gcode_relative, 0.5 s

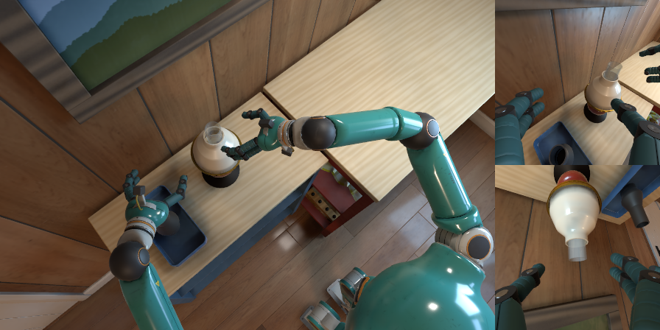R 679 36 357, 72 35 -60, -42 91 3, 97, tips 0 -58 146, 12 56 147, -12 56 147. L 711 262 364, 62 -60 -51, -70 -71 -1, 100, tips 0 59 146, 12 -58 147, -12 -58 147. Base. Camera 374 279 1147, 26 -24 -93, -67 -74 0

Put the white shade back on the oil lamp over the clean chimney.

T1 G91 G1 X-34.1 Y-16.9 Z29.7 A0.0 B0.0 C0.0 S100.1
T2 G91 G1 X0.0 Y0.0 Z0.0 A0.0 B0.0 C0.0 S100.0
